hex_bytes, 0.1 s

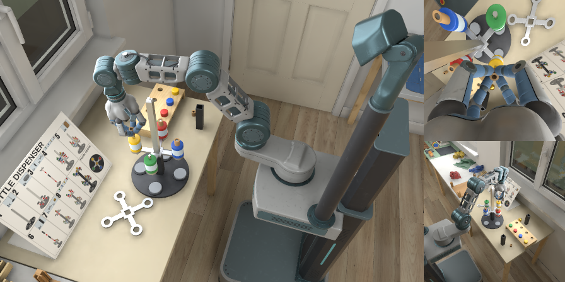R -259 1019 853, 14 99 -2, -98 14 16, 13, tips 0 -15 155, 15 0 155, 0 17 157, -17 0 156. Base. Camera 1281, 2 78 62, 100 -2 0

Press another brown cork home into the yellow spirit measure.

7F87FD80F7C37F0803FFF800800800800800800800800800800800800800800800
